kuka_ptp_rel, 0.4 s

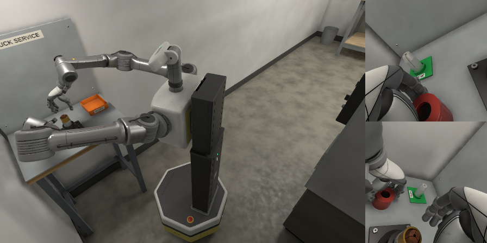R joints 99 14 -57 61 -113 78 -142, 650 213 1045, -2 -2 -100, 88 48 -2, 66, tips 12 10 134, 25 91 135, 6 92 135, -11 93 131. L joints 104 78 -123 109 62 -32 68, 693 374 911, 0 -1 -100, -100 6 0, 48, tips 13 -19 134, 25 -84 135, 7 -82 136, -11 -76 132. Torso joints 615. Base. Camera -335 735 1751, 33 -65 -68, -91 -41 -4

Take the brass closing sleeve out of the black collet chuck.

R: PTP_REL {A1 0.23, A2 -0.75, A3 -0.08, A4 -1.25, A5 -0.06, A6 -0.36, A7 -0.38}
R: GRIP(65.6)
L: GRIP(33.1)
